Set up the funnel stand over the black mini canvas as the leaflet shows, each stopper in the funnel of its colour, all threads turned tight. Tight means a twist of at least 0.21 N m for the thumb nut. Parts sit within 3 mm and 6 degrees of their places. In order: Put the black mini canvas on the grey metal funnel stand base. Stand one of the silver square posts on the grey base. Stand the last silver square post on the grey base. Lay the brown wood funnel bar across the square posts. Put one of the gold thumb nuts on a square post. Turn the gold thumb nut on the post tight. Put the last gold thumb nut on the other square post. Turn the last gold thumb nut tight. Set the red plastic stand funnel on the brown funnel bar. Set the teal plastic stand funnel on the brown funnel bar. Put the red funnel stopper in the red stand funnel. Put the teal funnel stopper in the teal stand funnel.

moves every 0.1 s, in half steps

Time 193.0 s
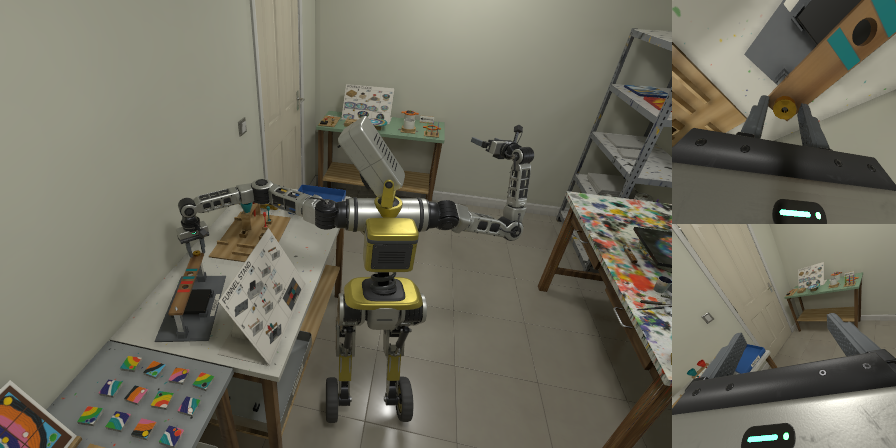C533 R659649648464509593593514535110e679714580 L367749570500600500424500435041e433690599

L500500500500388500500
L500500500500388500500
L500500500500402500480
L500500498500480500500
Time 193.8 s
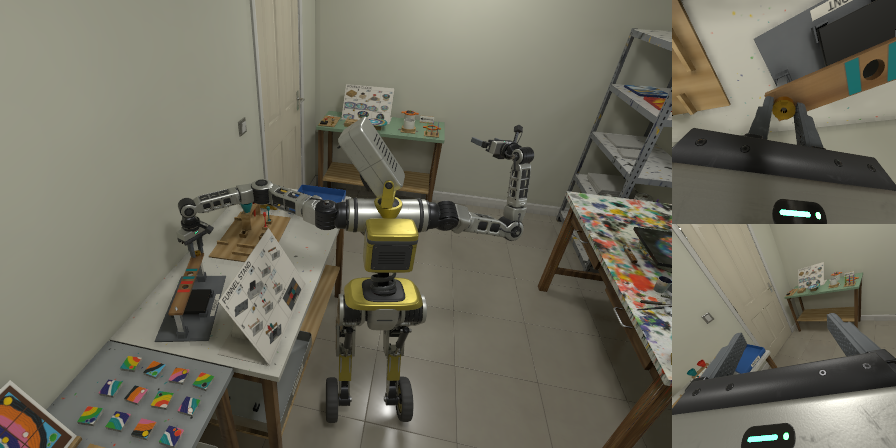C533 R659649648464509593593514535110e679714579 L367749570500600500436500423029e433691599

L500500500500614500500
L500500500500612500500
L500500500500612500500
L500500502500612500500
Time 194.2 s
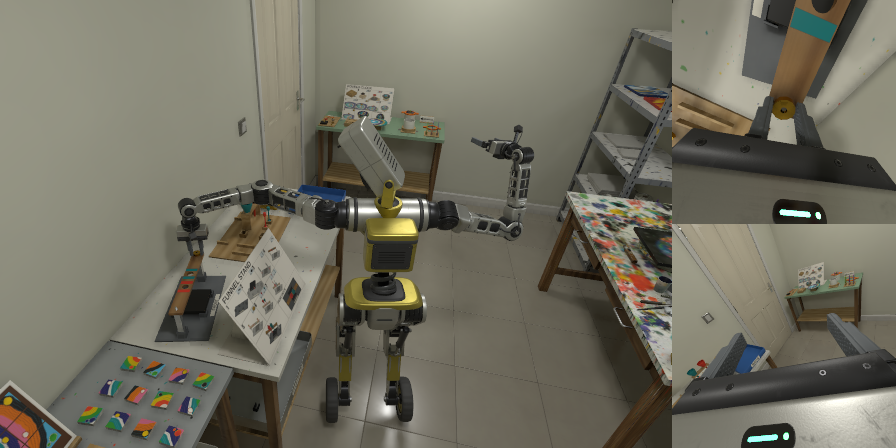C533 R659649648464509593593514535110e679714580 L367749570500600500400500496029e433691599

L500500502500612500500
L500500502500612500500
L500500500502612500500
L500500500502614500500
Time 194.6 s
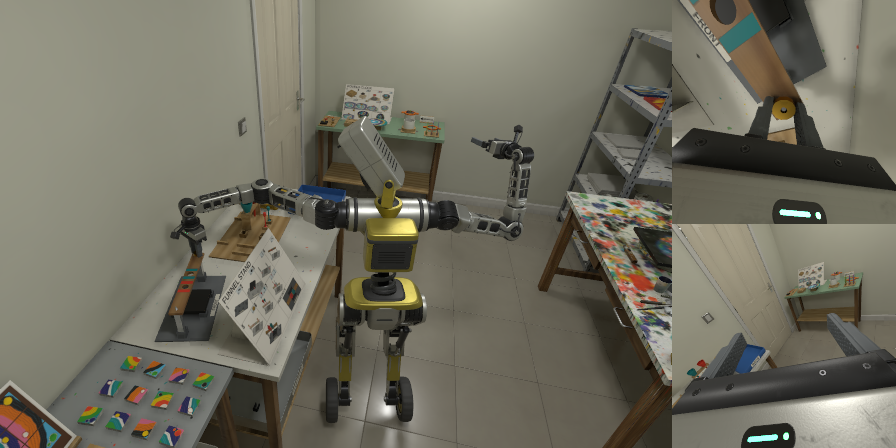C533 R659649648464509593593514535110e679714580 L367749570500600500430500571029e433690599

L500500500500614500500
L500500502500612500500
L500500500500612500500
L500500500500612500500e500502500
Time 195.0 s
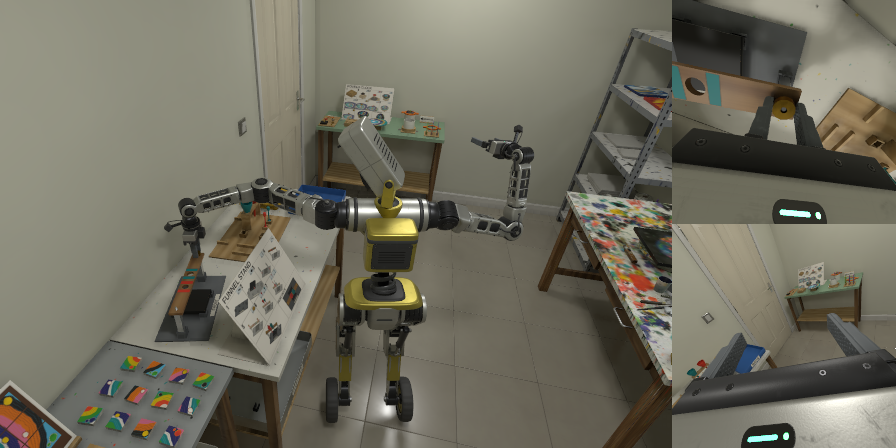C533 R659649648464509593593514535110e679714580 L367749570500600500506500600029e433689599

L502500500500612500500
L502500500500612498500
L500500500500612498500
L500500500500614498500
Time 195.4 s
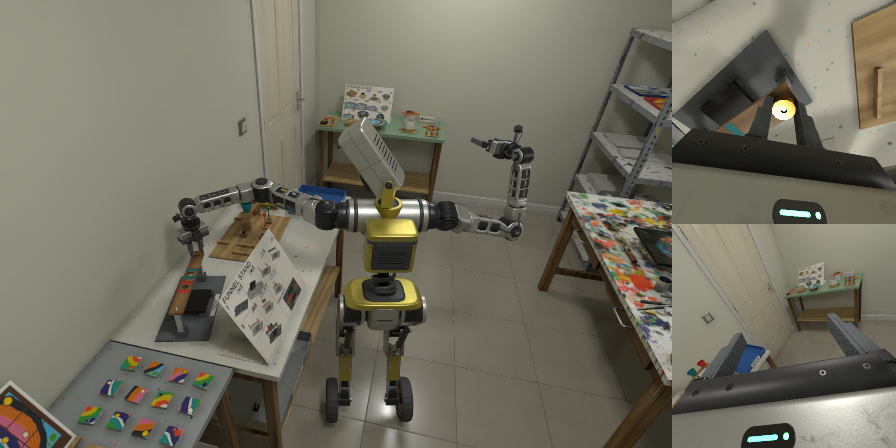C533 R659649648464509593593514535110e679713579 L367749570500600499578500563029e433689599

L500500500500614500500
L502500500500612500500
L500500500500612500500e500498500
L500500500500612498500
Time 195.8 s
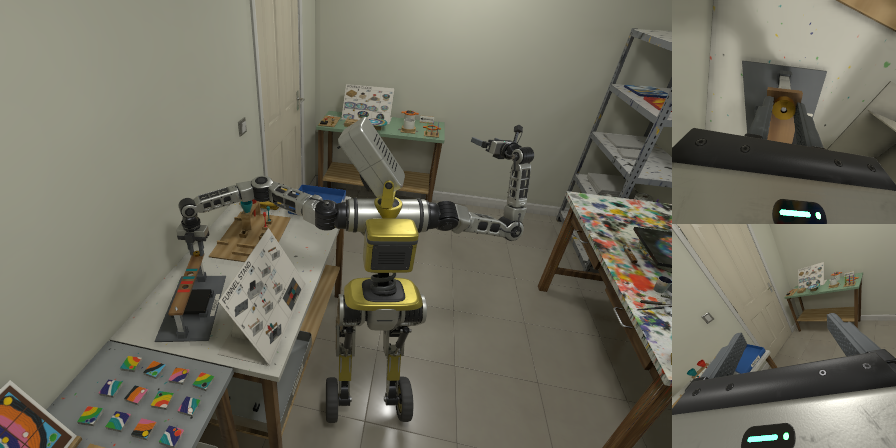C533 R659649648464509593593514535110e679714579 L367749570499600500599501484029e433688599

L500500500500598498511
L502500500500520500500
L500500500500436500500
L500500500500396500500
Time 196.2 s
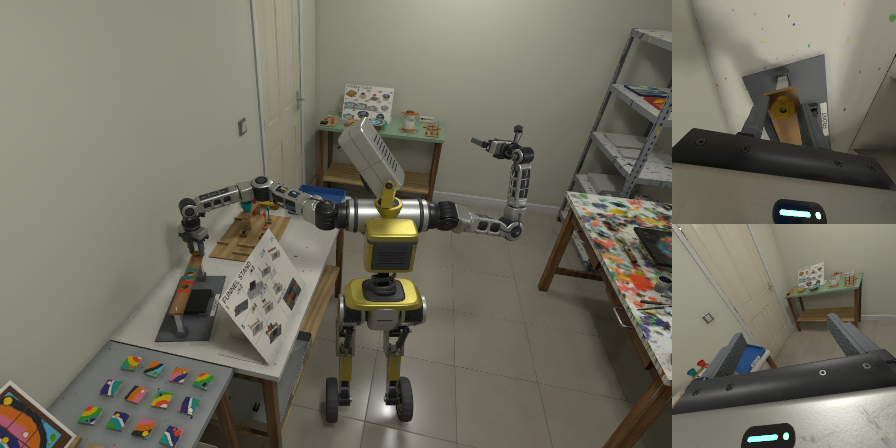C533 R659649648464509593593514535110e679714579 L367749570500600500595500467040e433687599

L500500500500388500500
L500500500500388500500
L500500500500388500500
L500500500500386500500
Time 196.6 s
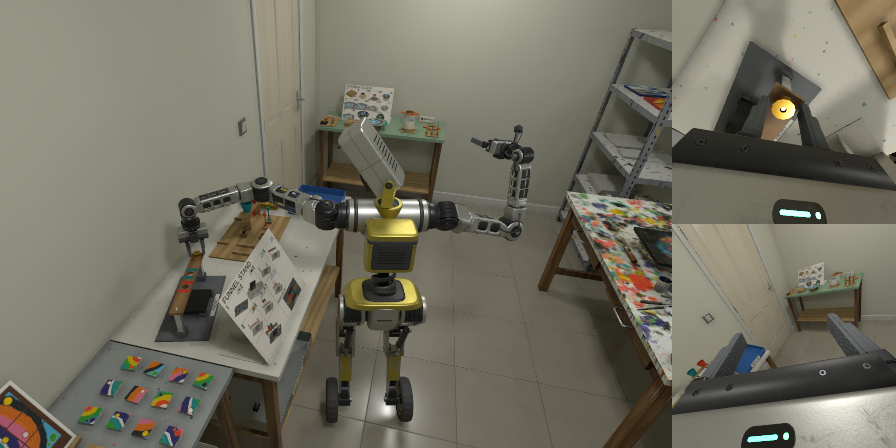C533 R659649648464509593593514535110e679714579 L367749570500600500588500548040e433688599

L500500500500386502500e501512504
L500500500500388502500
L500500500500388500500
L500500500500388500500
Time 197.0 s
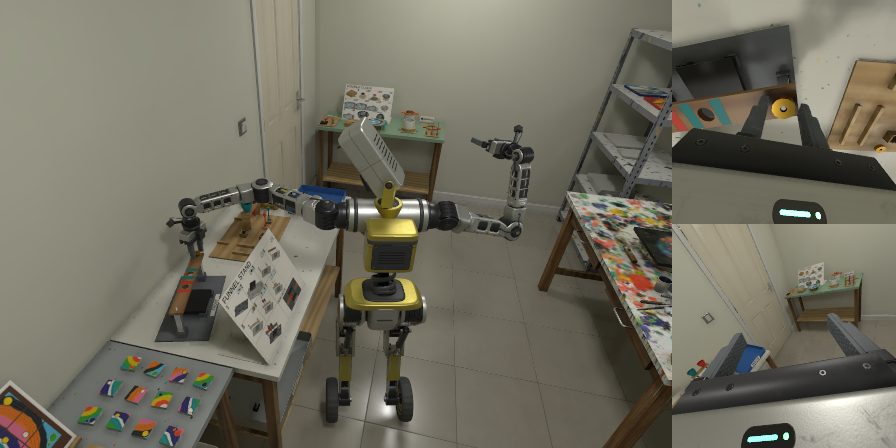C533 R659649648464509593593514535110e679714579 L367749570500600500523500597040e433690599

L500500500500388500500
L500500500500388500500
L500500500500388500500
L500500500500388500500
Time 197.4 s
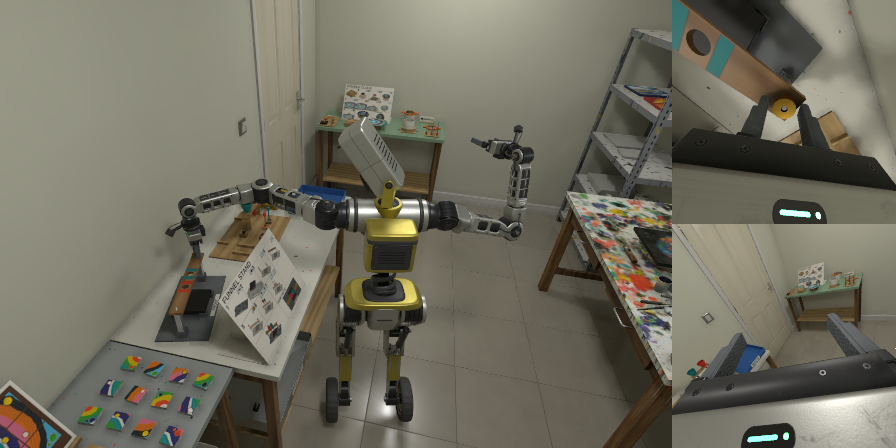C533 R659649648464509593593514535110e679714579 L367749570500600500452500588040e433690599

L500500500500388500500
L500500500500388500500
L500500500500388500500
L500500500500388500500
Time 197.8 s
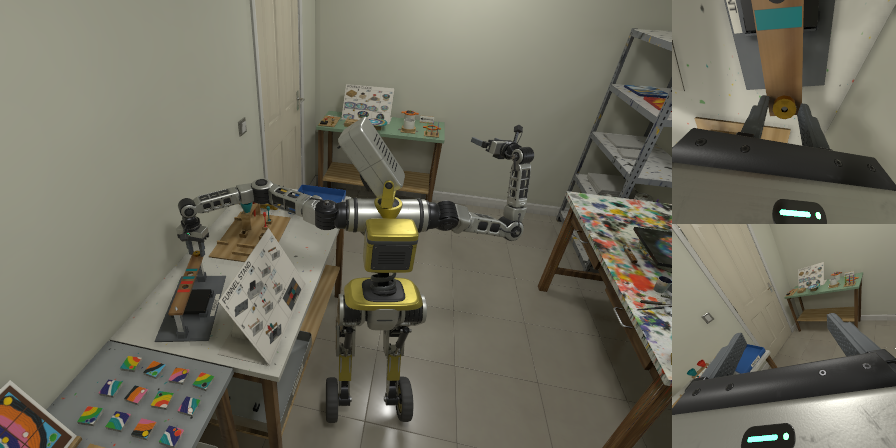C533 R659649648464509593593514535110e679714579 L367749570500600500401500513040e433690599

L500500500500388500500
L500500500500386500500e500512502
L500500500500386500500
L500500500500388500500
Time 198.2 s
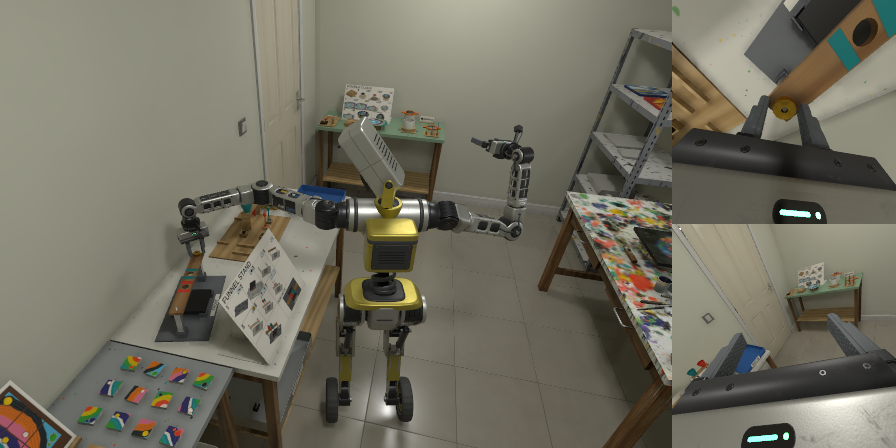C533 R659649648464509593593514535110e679713579 L367749570500600500424500435040e433692599

L500500500500388500500
L500500500500388500500
L500500500500404500477
L500500500500480500500
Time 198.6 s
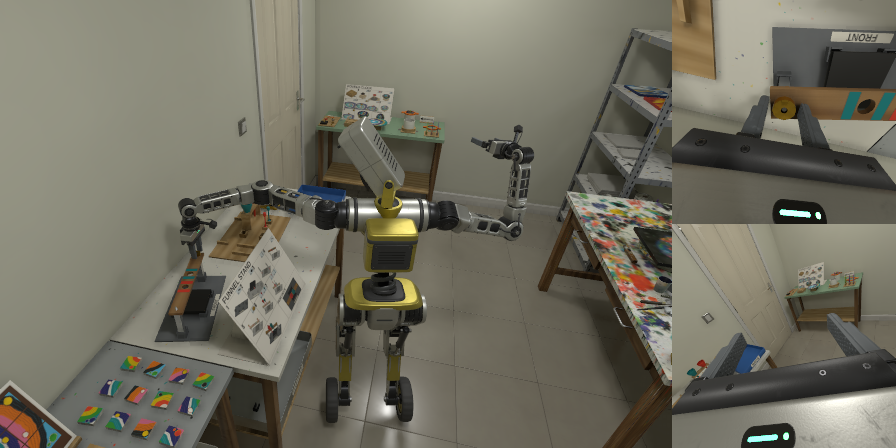C533 R659649648464509593593514535110e679714580 L367749570500600500493500400039e433692599

L500500500500562500500
L500500500500604500500
L500500500500612500500
L500500500500612500500
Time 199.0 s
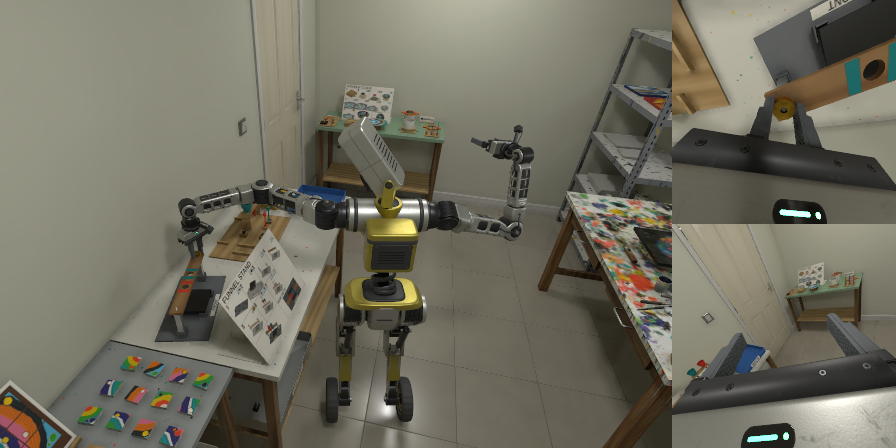C533 R659649648464509593593514535110e679714580 L367749570500600500437500423027e433691599

L500500500500612500500e500502500
L500500502500612500500
L500500502500612500500
L500500502500612500500
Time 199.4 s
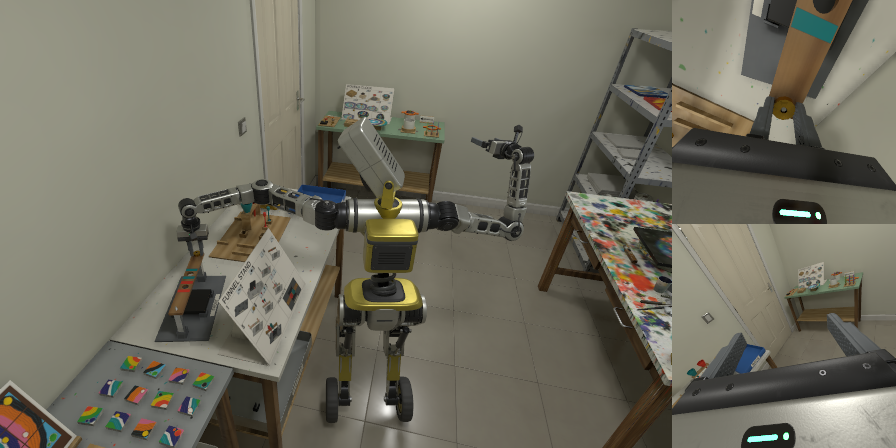C533 R659649648464509593593514535110e679714579 L367749570500600500400500494027e433691599

L500500500500612498500
L500500500500612498500
L500500500500612500500e500500500
L502500500500612500500
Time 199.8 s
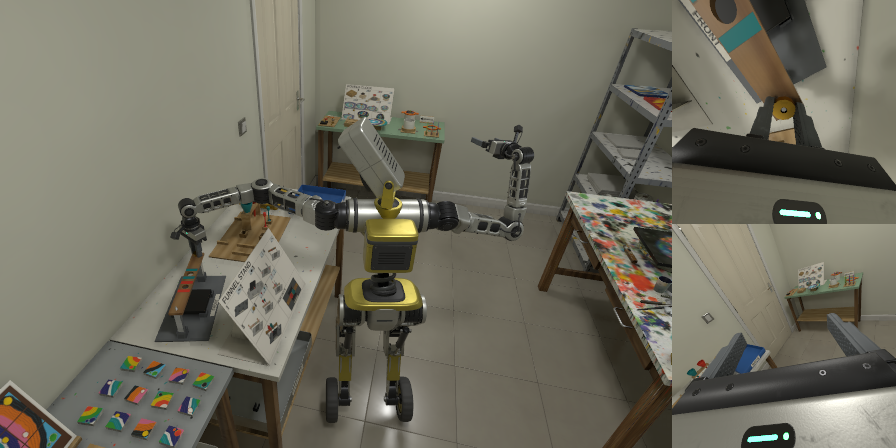C533 R659649648464509593593514535110e679714579 L367749570500600500429500570027e433690599

L502500500500612498500
L500500500500610498500
L500500500500610498500
L502498500500612500500e498502500
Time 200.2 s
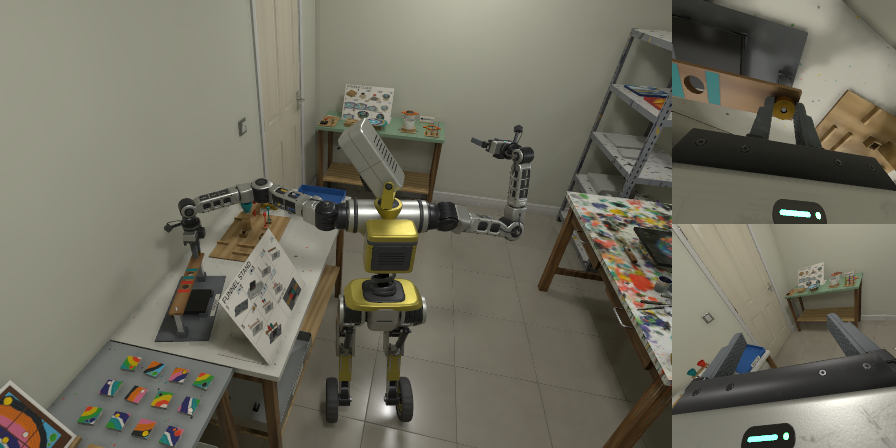C533 R659649648464509593593514535110e679713579 L367749570500600500493500600027e433689599

L502498500500604500500
L500498500500566500500
L500498500500526500500
hold
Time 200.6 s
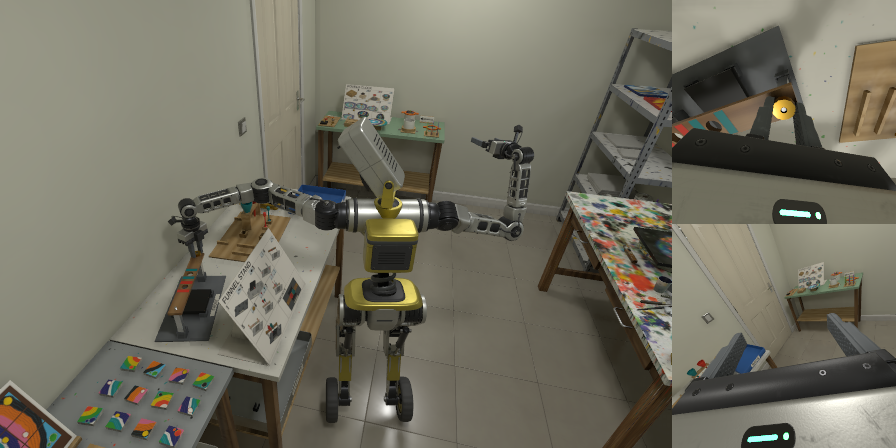C533 R659649648464509593593514535110e679714579 L367749570500600500551500586027e433690599

hold
hold
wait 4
L502496500500518500500
L502496500500534500500
